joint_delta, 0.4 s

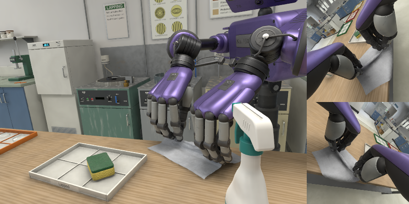R joints 96 -21 -90 64 66 -62 46, 665 449 50, -1 2 -100, 69 72 1, 0, tips 26 76 215, 39 93 220, 7 94 217, -22 96 213, -49 100 191. L joints -27 83 37 134 59 -75 56, 590 598 45, 0 0 -100, -97 -24 0, 0, tips 26 -72 218, 37 -94 220, 7 -89 220, -22 -88 213, -49 -92 191. Torso joints 399. Camera 825 1170 373, -10 -96 -26, -99 13 -7

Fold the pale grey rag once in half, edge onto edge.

R500494495493502509495523t500481503i499513500m500513502r500512500l501511500 L499500498500498502500500t505462484i498522491m501510495r500500500l500500500 T502
